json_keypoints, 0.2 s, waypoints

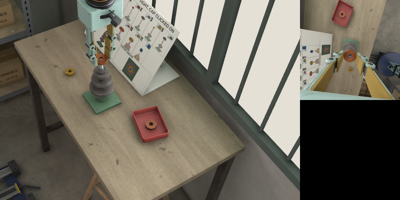R 833 -259 245, 0 0 -100, -100 -7 0, 47. Camera 309 -1225 1379, 39 49 -78, 84 -54 7
{"arm": {"points": [832.8, -258.7, 365.1, 866.1, -256.5, 245.1, 799.6, -261.3, 245.1]}}

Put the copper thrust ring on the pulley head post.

{"arm": {"points": [832.7, -258.6, 356.0, 861.3, -256.8, 236.0, 804.2, -260.9, 236.0]}}
